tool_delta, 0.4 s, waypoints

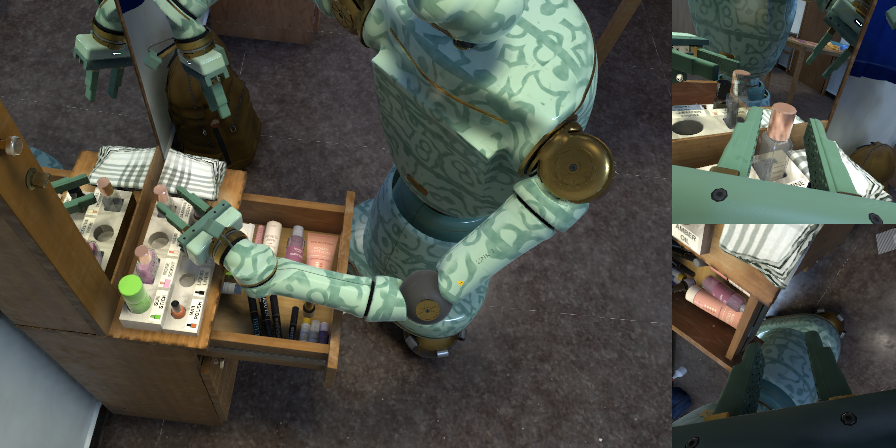R -166 877 789, 26 91 -31, -54 41 73, 36. L -225 888 570, -77 -1 63, 63 0 77, 37. Base. Camera 1133, 7 85 52, 100 -8 0

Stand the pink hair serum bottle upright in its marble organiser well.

R500500500 L563475483519521460500 B500500500
